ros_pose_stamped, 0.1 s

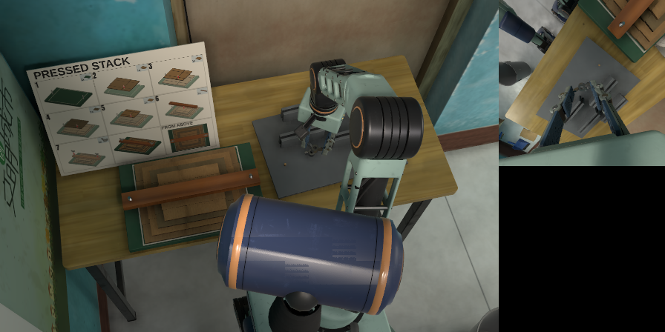R 411 -74 887, 0 -1 -100, 57 82 -1, 40. Camera -247 237 2163, 44 -10 -89, -21 -98 0
pose: {position: {x: 0.4115, y: -0.0737, z: 0.8871}, orientation: {x: 0.298, y: 0.955, z: -0.005, w: 0.002}}
gripper: {position: 0.0399}

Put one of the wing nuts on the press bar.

pose: {position: {x: 0.3991, y: -0.0113, z: 0.8868}, orientation: {x: 0.179, y: 0.984, z: 0.001, w: -0.001}}
gripper: {position: 0.0302}
